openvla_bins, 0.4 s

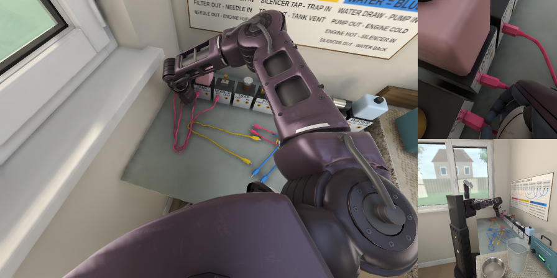R -107 -194 657, -44 -18 88, 71 52 46, 0, tips 13 31 89, 16 47 91, 6 38 53, -8 36 47, -18 35 43. Base. Head -19 62. Camera 522, 0 -47 -88

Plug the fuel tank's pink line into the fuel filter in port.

127 133 125 127 128 128 0 126 118 133 126 138 133 128 128 128 128 128 128 128 128 128 128 128 128 128 128
